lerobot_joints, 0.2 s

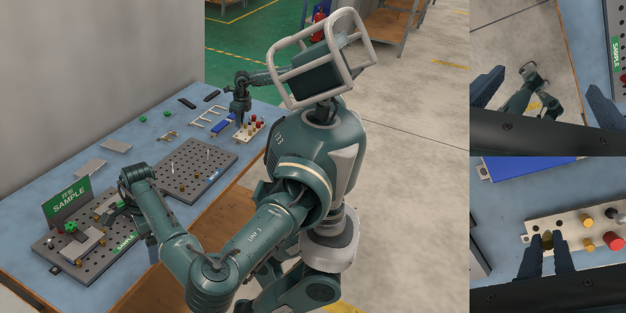R joints 96 85 -108 102 -92 79 -150, 383 -470 73, 0 -1 -100, -21 -98 1, 15. L joints 117 77 -108 117 99 -94 86, 373 349 195, 0 0 -100, 72 -70 0, 110. Torso joints 389. Base. Camera -1 888 941, 23 -77 -60, -95 -31 5
{"right_j1.pos": 95.8, "right_j2.pos": 84.8, "right_j3.pos": -107.7, "right_j4.pos": 102.0, "right_j5.pos": -92.4, "right_j6.pos": 78.5, "right_j7.pos": -150.4, "right_grip.pos": 13, "left_j1.pos": 116.6, "left_j2.pos": 76.8, "left_j3.pos": -108.3, "left_j4.pos": 117.5, "left_j5.pos": 99.0, "left_j6.pos": -94.2, "left_j7.pos": 85.8, "left_grip.pos": 100, "t1.pos": 389.5, "forward.pos": 0.0, "left.pos": 0.0, "turn_left.pos": 0.0}

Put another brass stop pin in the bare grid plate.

{"right_j1.pos": 102.3, "right_j2.pos": 80.2, "right_j3.pos": -111.7, "right_j4.pos": 106.4, "right_j5.pos": -91.0, "right_j6.pos": 80.5, "right_j7.pos": -141.9, "right_grip.pos": 0, "left_j1.pos": 118.1, "left_j2.pos": 76.7, "left_j3.pos": -109.9, "left_j4.pos": 117.5, "left_j5.pos": 99.2, "left_j6.pos": -93.9, "left_j7.pos": 85.7, "left_grip.pos": 100, "t1.pos": 388.7, "forward.pos": -0.1, "left.pos": -0.1, "turn_left.pos": 0.0}
